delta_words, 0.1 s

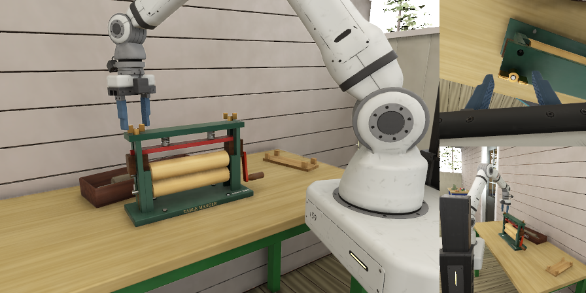R -219 125 767, 0 100 0, 61 0 79, 56. Base. Camera 390, -1 24 97, 100 2 0

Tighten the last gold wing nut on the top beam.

R down 4 cw 14 B500500500
